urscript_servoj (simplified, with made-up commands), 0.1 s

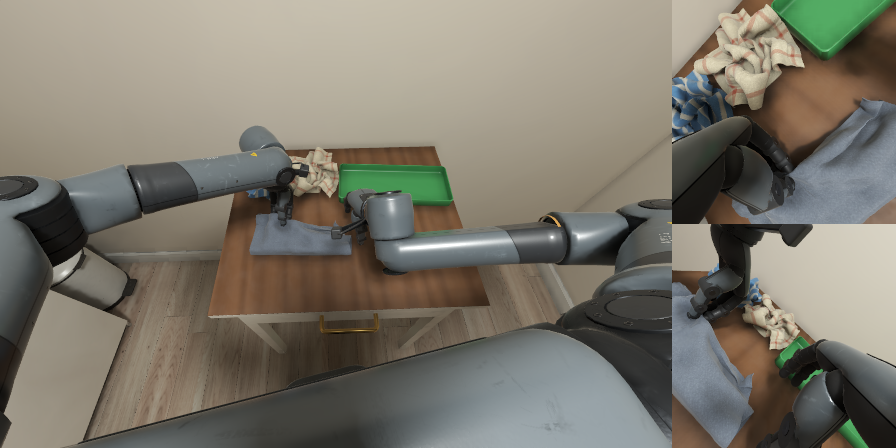R joints 32 67 -70 133 9 -71 88, 465 -145 890, 5 0 -100, 100 -3 5, 75, tips 17 1 124, 28 92 125, 6 92 125, -17 92 121. L joints 72 33 -87 83 79 -69 49, 545 29 844, -56 17 -81, -78 23 58, 0, tips 17 -42 121, 24 -56 124, 6 -55 123, -13 -52 121. Torso joints 696. Base. Head -13 56. Camera 119 -16 1438, 54 -12 -83, -22 -98 0
right: servoj([0.5500, 1.1672, -1.2301, 2.3255, 0.1522, -1.2440, 1.5433])
right: rq_move(55)
right: set_thumb([0.017, 0.001, 0.124])
right: set_index([0.028, 0.092, 0.125])
right: set_middle([0.006, 0.092, 0.125])
right: set_ring([-0.017, 0.092, 0.121])
left: servoj([1.2565, 0.5682, -1.5224, 1.4411, 1.3737, -1.2103, 0.8626])
left: rq_move(255)
left: set_thumb([0.017, -0.042, 0.121])
left: set_index([0.024, -0.056, 0.124])
left: set_middle([0.006, -0.055, 0.123])
left: set_ring([-0.013, -0.052, 0.121])
set_torso([0.696])
set_base([0.000, 0.000, 0.0000])
set_head([-0.2233, 0.9854])

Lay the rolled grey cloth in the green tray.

right: servoj([0.5499, 1.1678, -1.2298, 2.3249, 0.1528, -1.2427, 1.5430])
right: rq_move(56)
right: set_index([0.027, 0.092, 0.125])
right: set_ring([-0.016, 0.092, 0.121])
left: servoj([1.2567, 0.5567, -1.5188, 1.4155, 1.3861, -1.2171, 0.8445])
left: set_thumb([0.018, -0.050, 0.118])
left: set_index([0.023, -0.049, 0.121])
left: set_middle([0.006, -0.054, 0.123])
